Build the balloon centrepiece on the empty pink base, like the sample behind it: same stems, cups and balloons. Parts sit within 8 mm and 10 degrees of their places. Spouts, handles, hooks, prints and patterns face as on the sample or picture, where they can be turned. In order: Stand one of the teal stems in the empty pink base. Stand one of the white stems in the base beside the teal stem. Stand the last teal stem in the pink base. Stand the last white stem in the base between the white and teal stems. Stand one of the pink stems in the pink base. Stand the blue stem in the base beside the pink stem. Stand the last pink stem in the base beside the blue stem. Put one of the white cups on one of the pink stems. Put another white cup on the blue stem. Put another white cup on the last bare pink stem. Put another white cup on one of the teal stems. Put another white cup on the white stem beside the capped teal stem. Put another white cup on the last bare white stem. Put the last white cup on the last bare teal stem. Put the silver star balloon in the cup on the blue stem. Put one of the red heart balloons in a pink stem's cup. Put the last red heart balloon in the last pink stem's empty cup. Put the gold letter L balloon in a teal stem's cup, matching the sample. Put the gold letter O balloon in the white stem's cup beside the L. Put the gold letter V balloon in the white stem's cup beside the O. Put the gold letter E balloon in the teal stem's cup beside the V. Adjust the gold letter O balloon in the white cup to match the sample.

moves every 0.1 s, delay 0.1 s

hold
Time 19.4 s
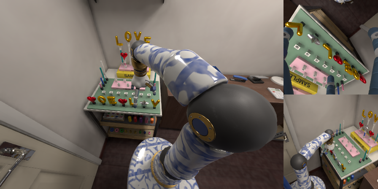C547 R497601344500600500402500483142t500418647i571541647m429541647e529531269 E490547

E495498
E486494
E481492
E484494
hold
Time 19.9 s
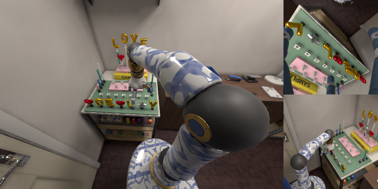C546 R492601344500600500402500479142t500418647i571541647m429541647e527532270 E488546

hold
hold
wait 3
R500499500
R500496500e500496500
